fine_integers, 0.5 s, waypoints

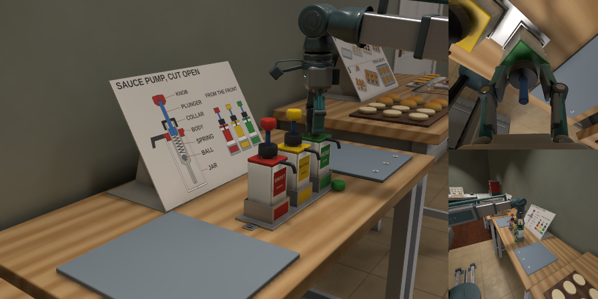R 696 14 155, -1 0 -100, 66 -75 0, 46. Base. Camera 225 993 425, 57 -77 -29, -80 -59 -1
69580,1382,15535,-29413,-10992,111,4595,0,0,0

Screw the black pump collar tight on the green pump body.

69577,1393,15546,-22660,-21653,101,4596,0,-4,-1
